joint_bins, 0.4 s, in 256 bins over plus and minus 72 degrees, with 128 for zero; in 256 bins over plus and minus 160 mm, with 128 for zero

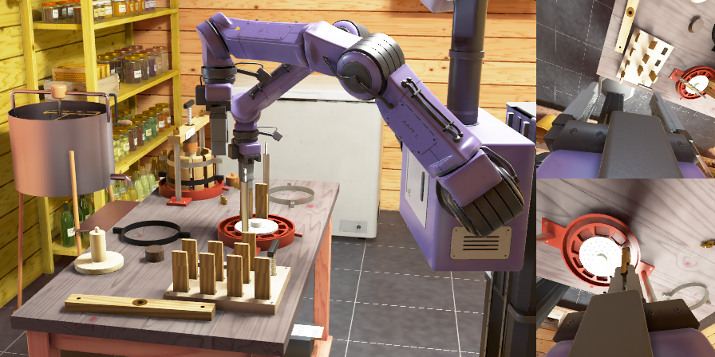R joints 148 30 -20 89 0 -59 -31, 478 -514 130, 0 0 -100, 41 -91 0, 10. L joints 143 -10 42 55 18 -109 75, 521 -33 365, 0 0 -100, 0 -100 0, 94. Torso joints 700. Base. Camera 446 1389 712, -1 -96 -28, -100 1 0

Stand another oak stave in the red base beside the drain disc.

126 129 129 128 127 130 127 0 128 128 128 128 128 128 128 255 128 128 128 128
